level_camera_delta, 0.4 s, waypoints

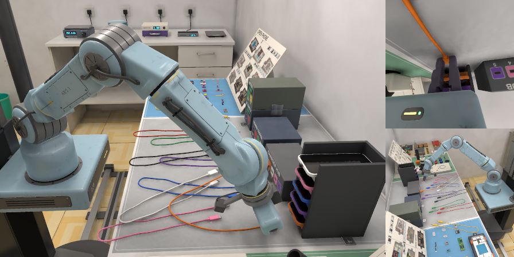R 180 517 491, 42 91 4, -11 0 99, 10. Base. Camera 532, 0 48 87, 100 0 0

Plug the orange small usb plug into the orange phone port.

R497477508500504500490 B500500500
